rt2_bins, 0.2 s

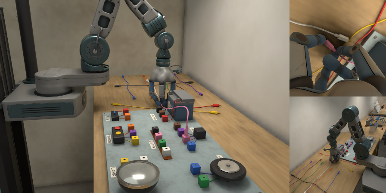R 497 -26 873, -3 -10 -99, -29 -95 10, 10, tips 0 -52 157, 10 0 157, 0 -23 109, -10 0 157. Base. Camera 250 -1026 1247, 16 93 -32, 99 -17 1

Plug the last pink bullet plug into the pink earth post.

0 128 128 135 128 128 128 239 128 128 128 128 128 128 128 128 128 128 128 128 128 128 128
